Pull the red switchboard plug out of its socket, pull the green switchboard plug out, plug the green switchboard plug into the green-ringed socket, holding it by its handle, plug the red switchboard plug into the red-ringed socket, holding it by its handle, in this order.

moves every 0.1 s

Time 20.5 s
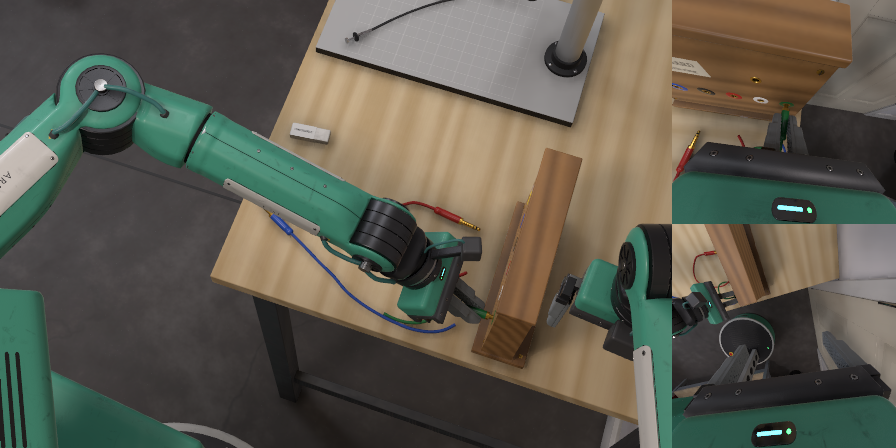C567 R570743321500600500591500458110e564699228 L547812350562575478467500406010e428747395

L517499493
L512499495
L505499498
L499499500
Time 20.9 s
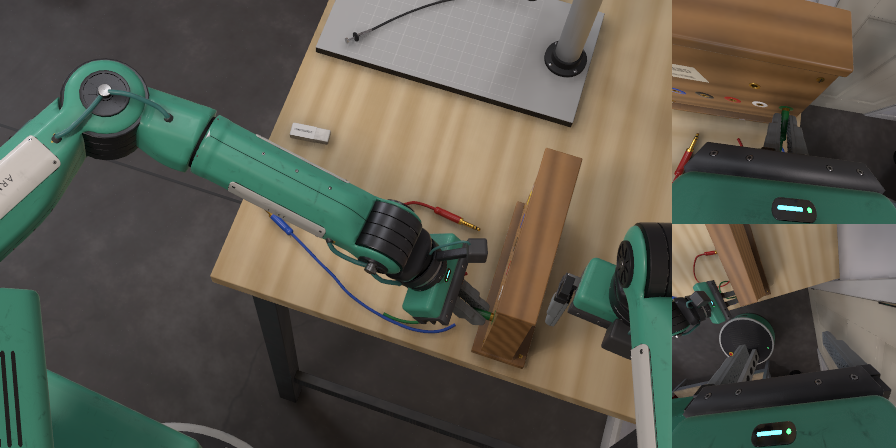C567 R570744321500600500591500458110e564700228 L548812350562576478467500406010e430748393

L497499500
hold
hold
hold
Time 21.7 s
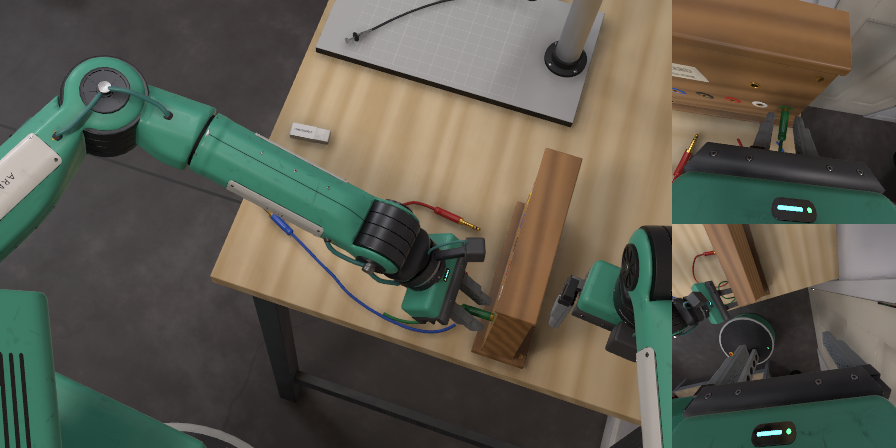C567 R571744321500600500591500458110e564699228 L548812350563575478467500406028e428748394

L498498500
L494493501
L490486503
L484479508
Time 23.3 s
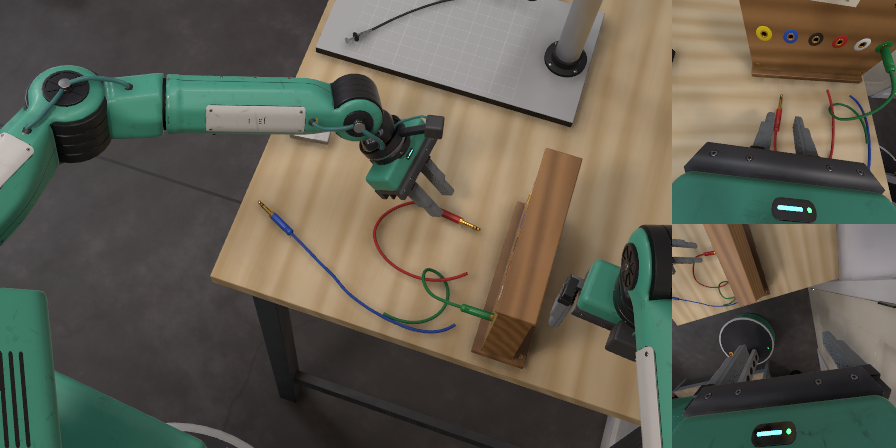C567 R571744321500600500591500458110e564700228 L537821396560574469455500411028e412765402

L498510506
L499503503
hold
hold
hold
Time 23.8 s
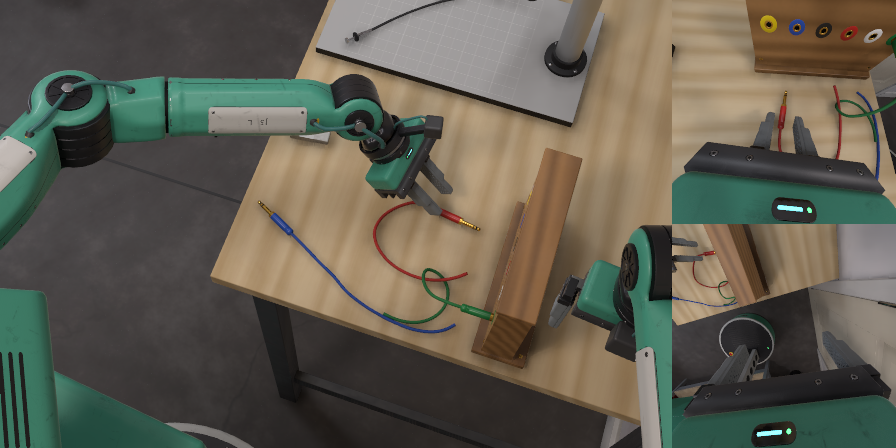C567 R571744321500600500591500458110e564700228 L537823398560574470455500411028e413767401

L501504498
L505510497
L508515496
L508515496
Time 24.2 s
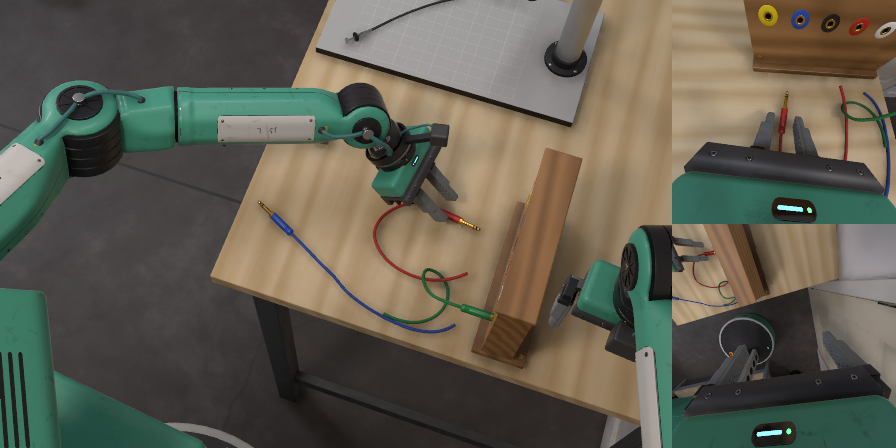C567 R571744321500600500591500458110e564700228 L540828396559574470455500411028e416770399

L506512496
L504508498
L501504498
hold
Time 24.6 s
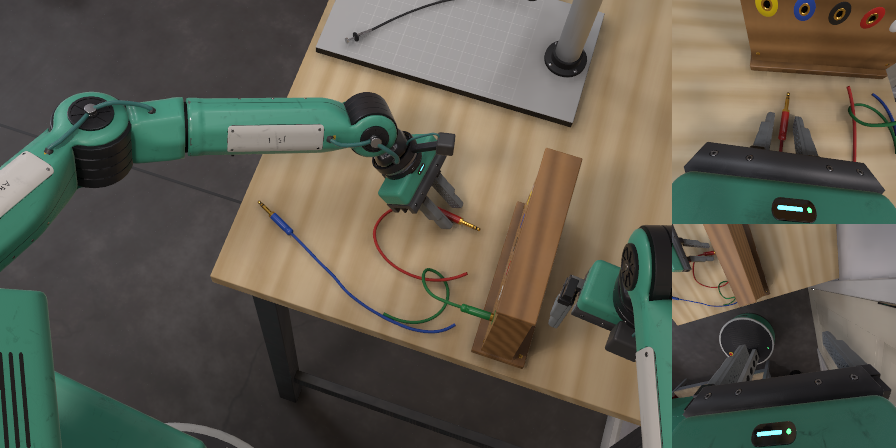C567 R571744321500600500591500458110e564699228 L542832396560574470455500411028e419772396

hold
L499499500500500500472
hold
hold
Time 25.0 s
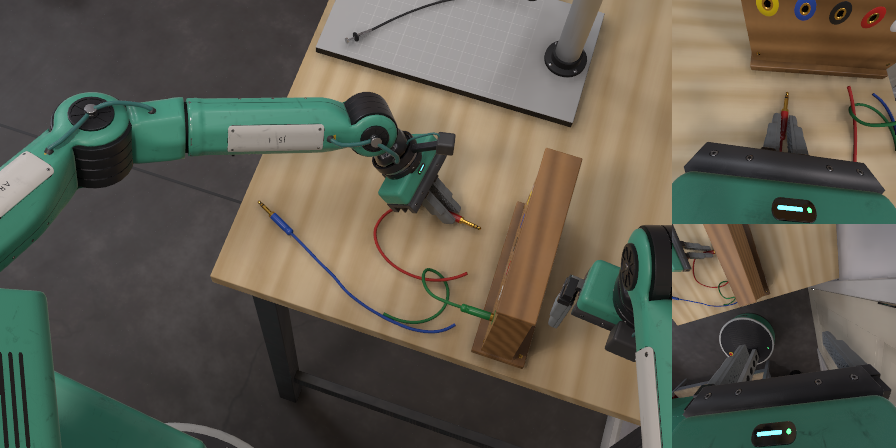C567 R571744321500600500591500458110e564699228 L542832396560574470455500411010e419772396

hold
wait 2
L498490499
L498479497
L497466488500498500500
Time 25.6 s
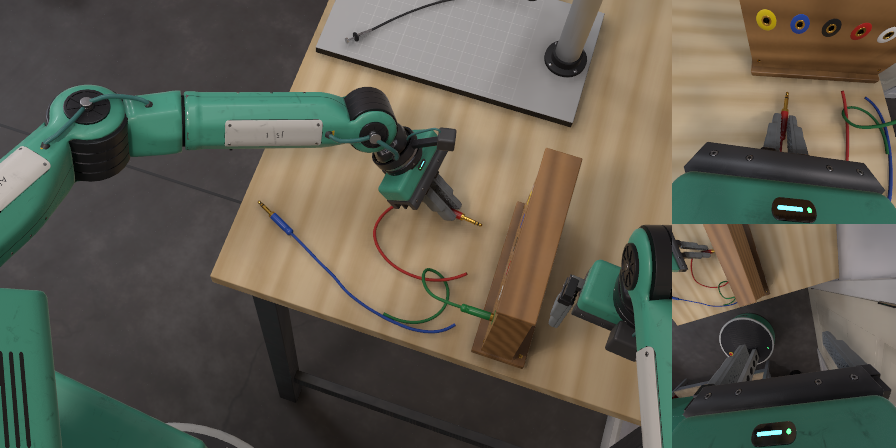C567 R571744321500600500591500458110e564699228 L541826395560575470455500411010e418770397

L496460477500496500500
L495464465500494500500e492466512
L495473457500493500500
L499483458500494500500
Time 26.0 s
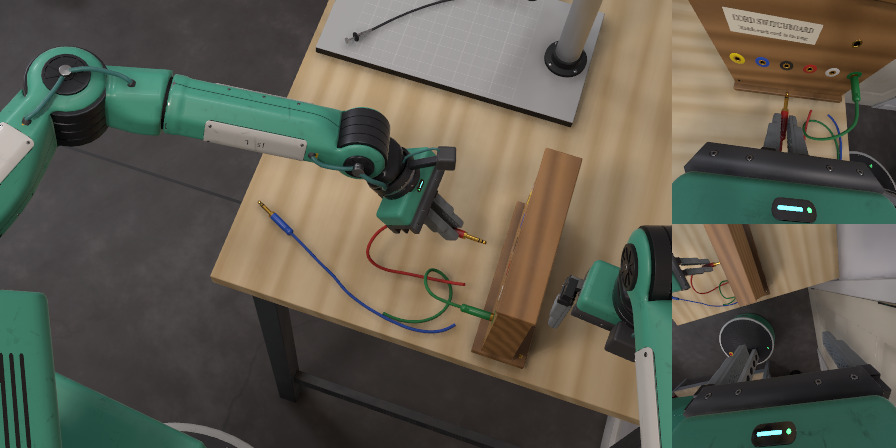C567 R571744321500600500591500458110e563700228 L540813380562574476464501407010e415756403

L504488466499495500500
L508494478499497500500
L508497489
L504498496
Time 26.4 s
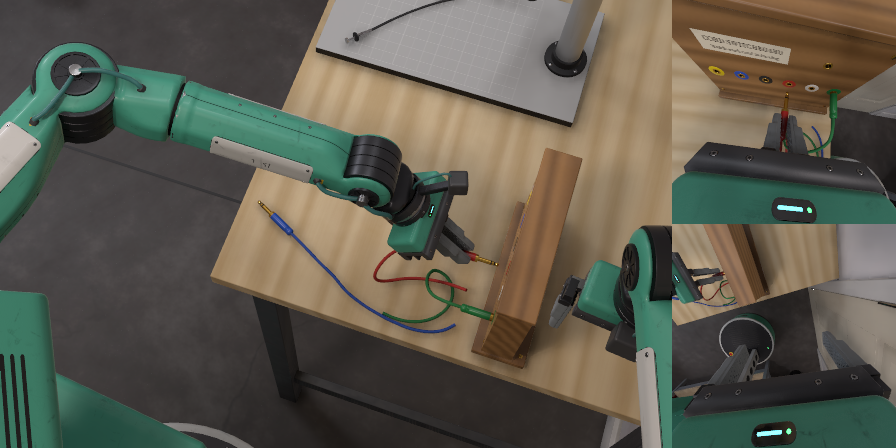C567 R571744321500600500591500458110e563700228 L544811372563575478467500406010e419750401

hold
hold
hold
L502499499
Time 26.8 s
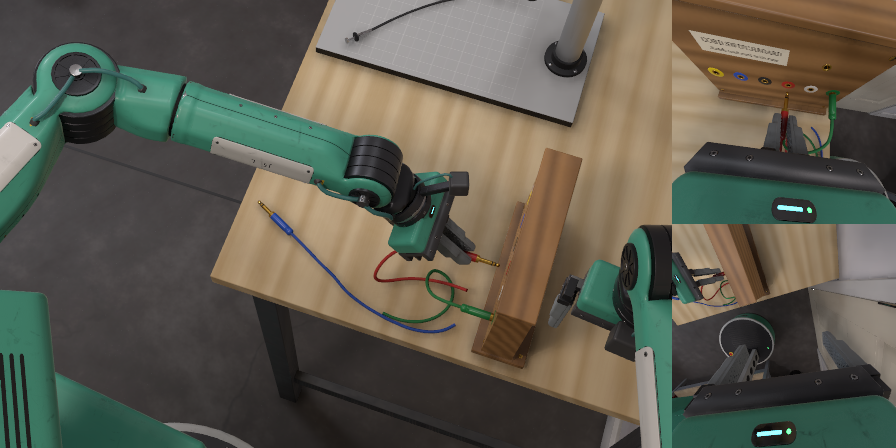C567 R571744321500600500591500458110e563700228 L544811372563574478467500406010e419750400

L505499498
L507499496
L509499495
L513499494
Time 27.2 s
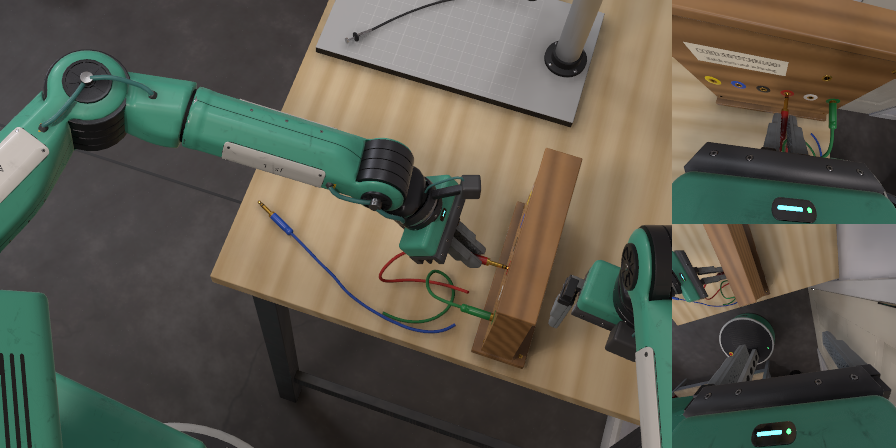C567 R571744321500600500591500458110e563700228 L548811370563574478467500406010e422751398

L517499493500499499500
L520498492
L524498491
L520498492500500498500
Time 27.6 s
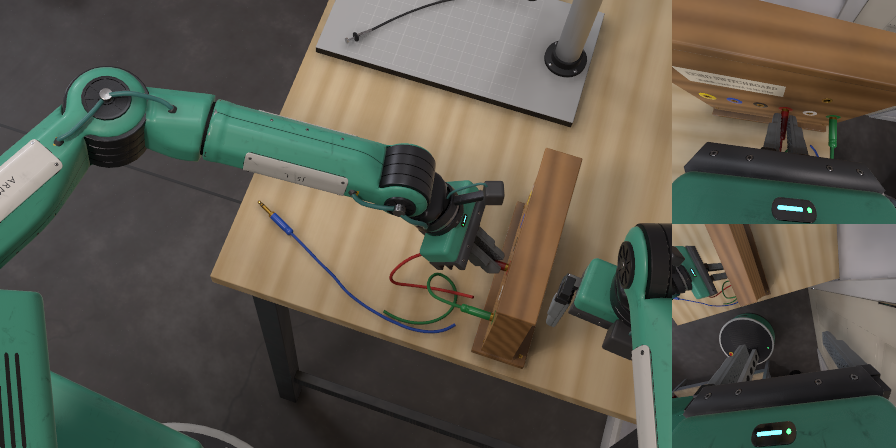C567 R570744321500600500591500458110e563700228 L554811368561576478467499405011e429752393

hold
L503498498
L497498500
L496498500
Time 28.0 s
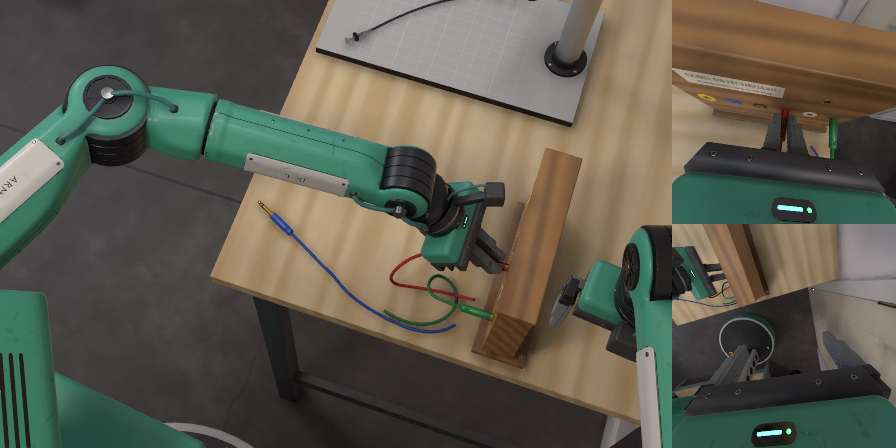C567 R571744320499600500591500458110e563700228 L554811368563575478467500405010e429752394

hold
L497498499
hold
L497498499500500499518
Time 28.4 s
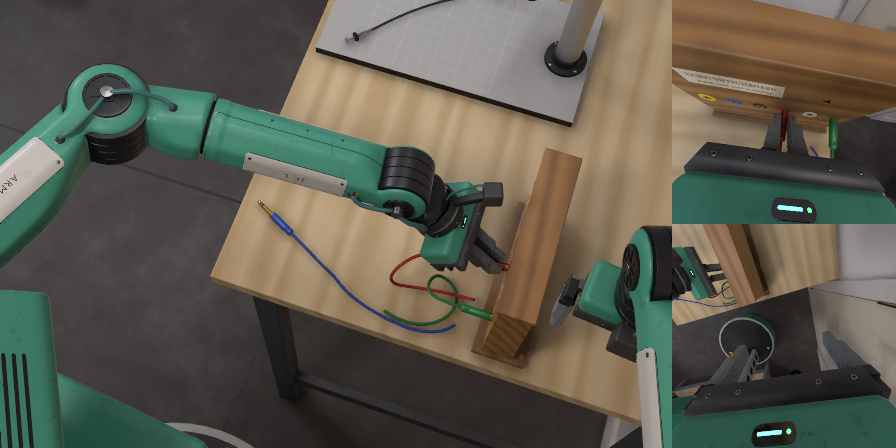C567 R571744320500600500591500458110e563700228 L554811368563574478468500405010e428752394

hold
hold
hold
hold
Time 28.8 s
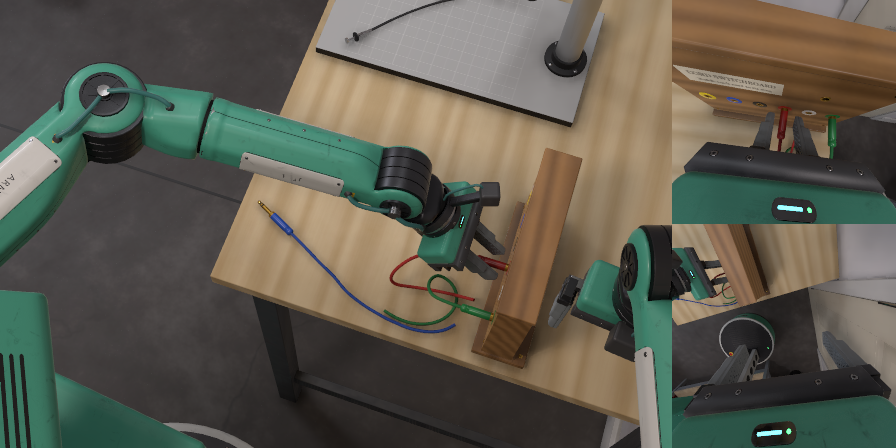C567 R571744321500600500591500458110e563700228 L553811368564574479468500405028e428752394

L495494501
L490486503
L482475506
L476467507
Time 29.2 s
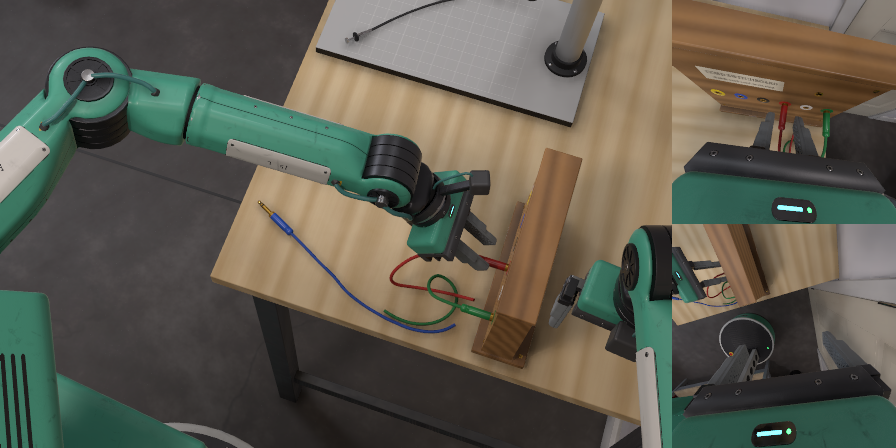C567 R571744321499600500591500458110e563700228 L548803370564574479468501405028e424748398

L473462508
L473464507
L477469506
L482475505
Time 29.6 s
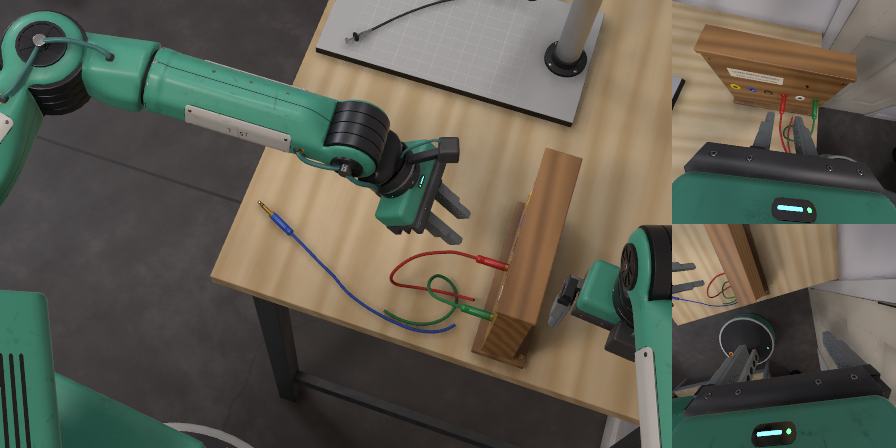C567 R571744321500600500591500458110e563700228 L538789374564574479468501405028e413739404

L488483503
L492490502
L495495501
L498497500
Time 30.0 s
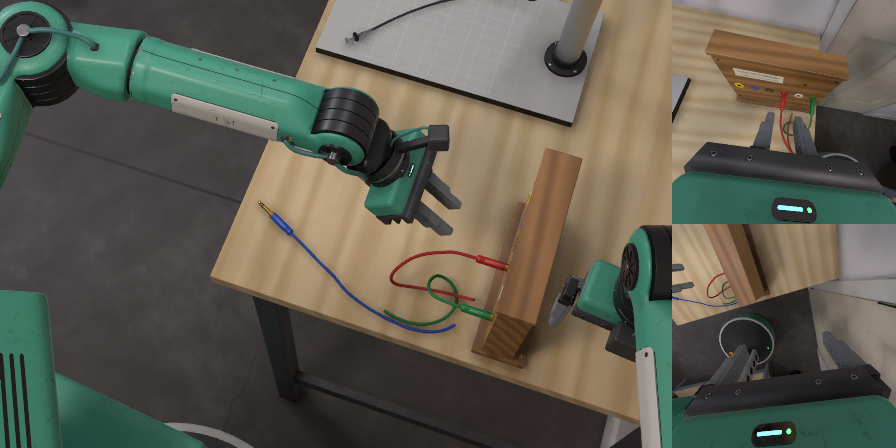C567 R571744321500600500591500458110e563700228 L536786375564574478468500405028e410736405

hold
hold
hold
hold
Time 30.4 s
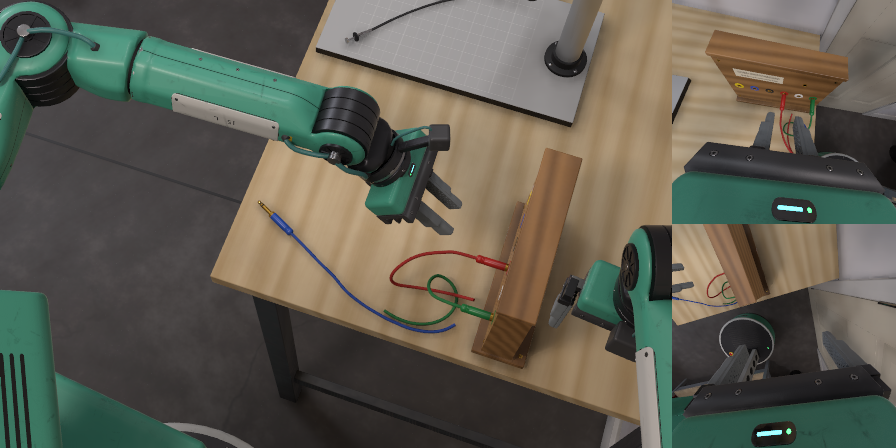C567 R571744321500600500591500458110e563700228 L536785375564574478468500405028e410736405

hold
hold
hold
L498499499
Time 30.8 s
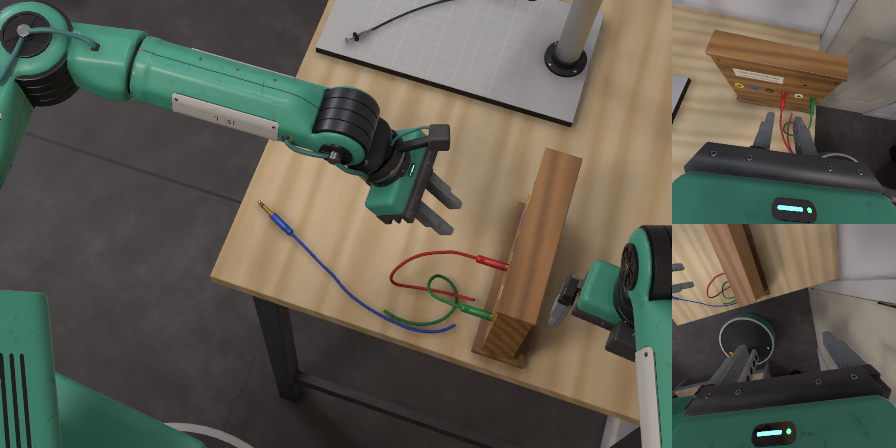C567 R571744321500600500591500458110e563700228 L536786375564574478468500405028e410736405

done
